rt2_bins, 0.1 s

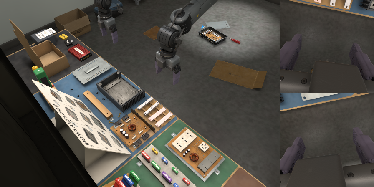R 109 -220 172, 0 0 -100, 0 -100 0, 94. L 111 222 172, 0 0 -100, 0 -100 0, 94. Base. Camera 645 706 868, -40 -53 -75, -74 66 -7

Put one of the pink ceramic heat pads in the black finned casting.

0 128 128 128 128 128 128 0 133 131 121 128 128 128 109 128 128 128
